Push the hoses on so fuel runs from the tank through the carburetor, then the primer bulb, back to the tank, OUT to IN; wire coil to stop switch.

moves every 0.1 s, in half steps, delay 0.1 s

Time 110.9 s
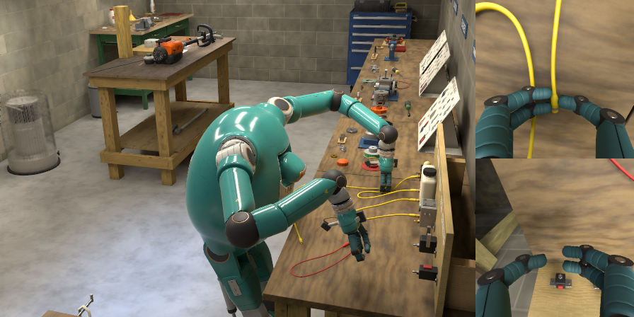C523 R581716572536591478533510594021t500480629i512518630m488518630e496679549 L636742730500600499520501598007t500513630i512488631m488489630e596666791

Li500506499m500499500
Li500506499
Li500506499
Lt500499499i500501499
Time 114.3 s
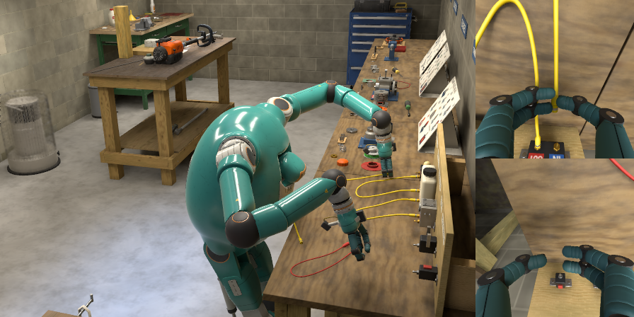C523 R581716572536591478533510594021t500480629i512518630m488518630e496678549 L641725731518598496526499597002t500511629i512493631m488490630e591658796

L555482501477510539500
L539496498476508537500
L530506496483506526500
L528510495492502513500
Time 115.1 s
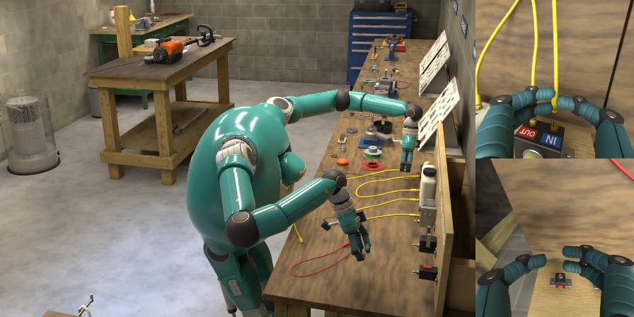C523 R581716572536591478533510594021t500480629i512518630m488518630e496678549 L655724730487597478530525592002t500511629i512493631m488490630e600664784

hold
hold
L500502500
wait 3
L504502499499500496500
L510502499498498492500
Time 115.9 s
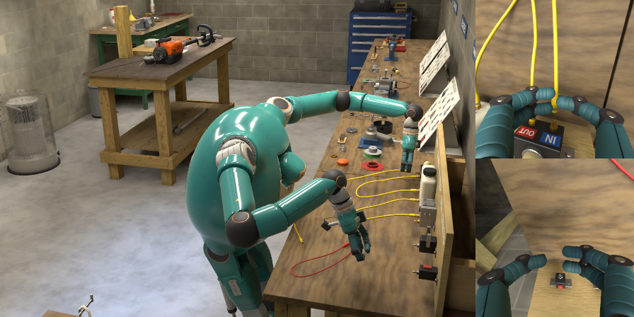C523 R581716572536591478533510594021t500480629i512518630m488518630e496678549 L656724730487597479529524592002t500511629i512493631m488490630e601664784

L512502498498496492500e497492505
L510502499498496492500
L510502497
L510502497
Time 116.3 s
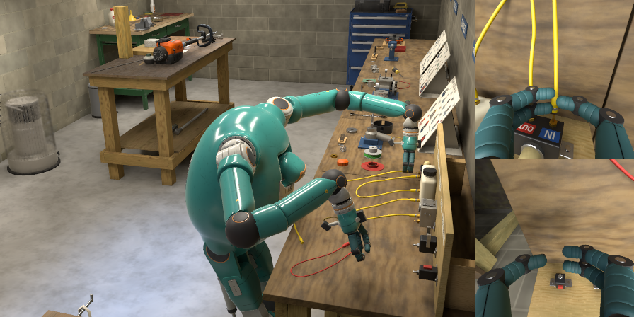C523 R581716572536591478533510594021t500480629i512518630m488518630e496679549 L658724729493597477529524593002t500511629i512493631m488490630e600663785

L510504497
L508504498
L505502496
L506502498
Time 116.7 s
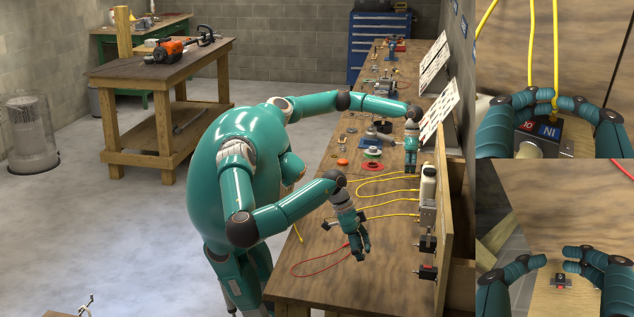C523 R581716572536591478533510594021t500480629i512518630m488518630e496679549 L660725728494597476529525593002t500511629i512493631m488490630e601664783

L506502498
L504500499
L506500498
L508500498
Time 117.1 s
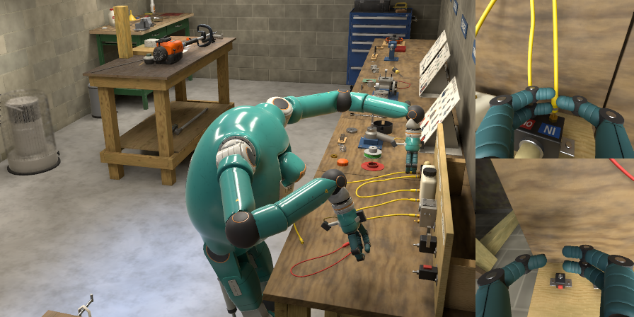C523 R581716572536591478533510594021t500480629i512518630m488518630e496679549 L661725728494597476529524593002t500511629i512493631m488490630e601664782

L510502499
L512502498
L513502496
L515502495
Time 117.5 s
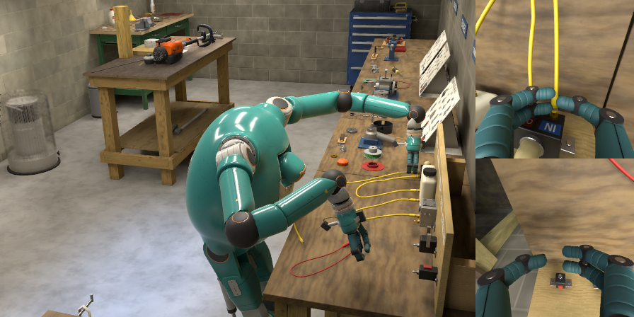C523 R581716572536591478533510594021t500480629i512518630m488518630e496679549 L662725728494597476529525593002t500511629i512493631m488490630e602664781

L518502496
L518502496
L518502496
L513502496
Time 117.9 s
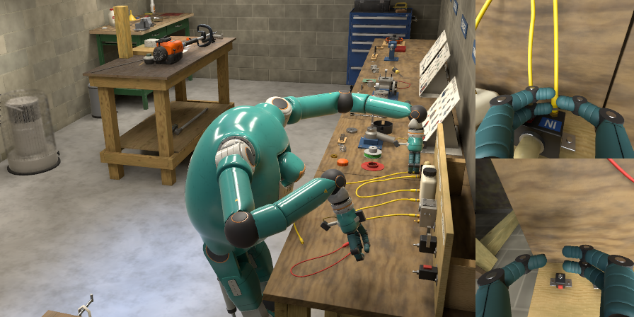C523 R581716572536591478533510594021t500480629i512518630m488518630e496679549 L663725727494597476529524592002t500511629i512493631m488490630e603665779

L515502495
hold
hold
L513502496499498498500
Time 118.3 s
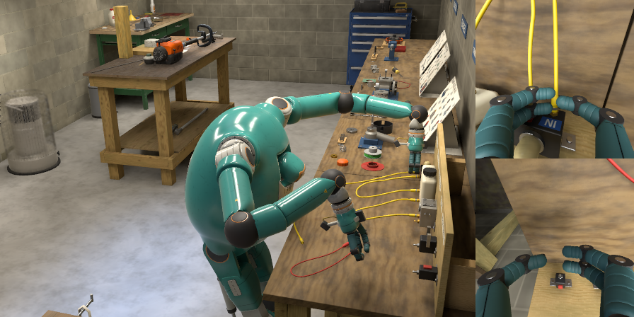C523 R580716572536591478533510594021t500480629i512518630m488518630e496679549 L663725727493597477529524593002t500511629i512493631m488490630e603665779

hold
hold
L510502497
L506502498
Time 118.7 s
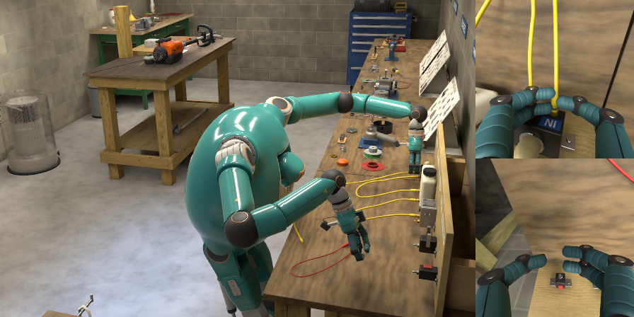C523 R580716572536591478533510594021t500480629i512518630m488518630e496679549 L663725727494597477529524593002t500511629i512493631m488490630e603665779

L502502499
L500502500
L500502500
hold
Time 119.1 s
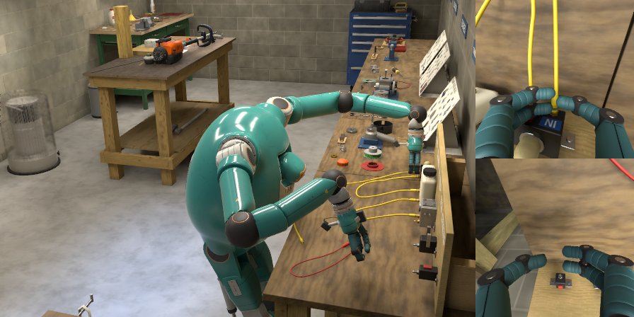C523 R581716572536591478533510594021t500480629i512518630m488518630e496679549 L663725727495597476529524593002t500511629i512493631m488490630e603665780

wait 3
Lt500489493i500510494
Lt500496497i500502497m500502498
Lt500505500i500493499m500495500
Lt500509501i500489500m500492501
Lt500510501i500489500m500491501
Lt500506501i500494501m500495501
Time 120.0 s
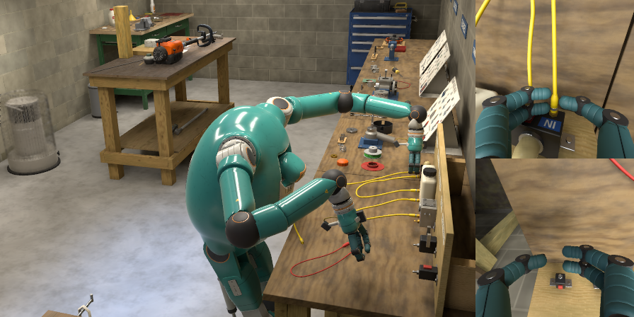C523 R581716572536591478533510594021t500480629i512518630m488518630e496679549 L663725727494597476528524593015t500517629i512485630m488485630e602665780

Lt500501500i500498500
hold
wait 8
L501492502
L496480508
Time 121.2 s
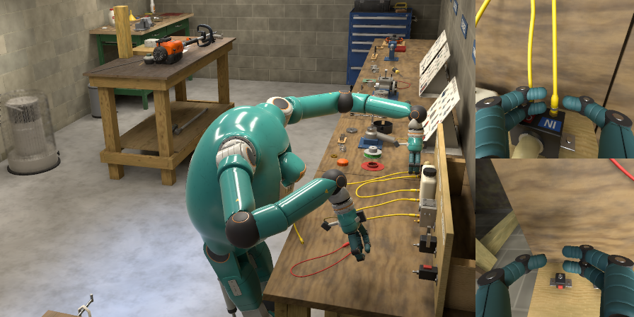C523 R581716572536591478533510594021t500480629i512518630m488518630e496679549 L663725727494597476528524593021t500519629i512481630m488481631e602665780

L482468514
L464462518506500498500
L438470518522500495500
L422484506535502493500
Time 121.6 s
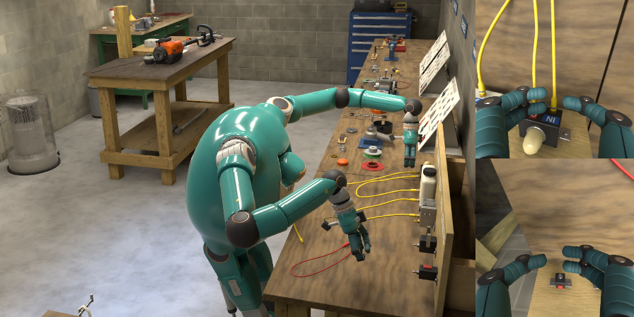C523 R581716572536591478533510594021t500480629i512518630m488518630e496679549 L657718731496598480529520594021t500519629i512481630m488481631e600661785

L440498469541502491500
L475504435543502490500e542492430
L516508432541502491500e554500401
L545508445535500491500e547506397
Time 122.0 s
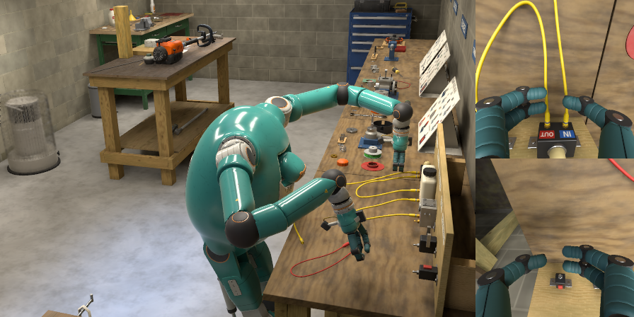C523 R581716572536591478533510594021t500480629i512518630m488518630e496679549 L648718724504599511531488594021t500519629i512481630m488481631e601657782

L546508468520500496500e530508425
L537504484
L527506491
L519504494
